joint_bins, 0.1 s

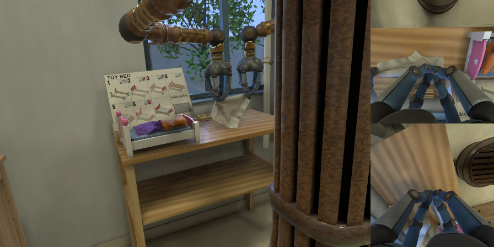R joints 54 91 -105 111 86 -76 -56, 630 -264 933, -1 0 -100, -40 92 0, 4, tips 0 -9 179, 8 2 179, 1 14 180, -10 -1 179. L joints 15 82 -96 95 82 -85 34, 632 -83 930, -1 0 -100, -69 72 1, 3, tips 0 12 180, 11 3 181, -2 -11 181, -12 -2 183. Torso joints 344. Base. Camera -446 514 1144, 90 -34 -26, -37 -92 -8

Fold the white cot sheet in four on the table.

125 125 127 121 127 129 125 0 128 128 128 128 128 128 128 128 128 128 128 128 126 126 127 121 127 129 123 0 128 126 127 126 128 126 128 130 126 131 128 126 128 128 128 128
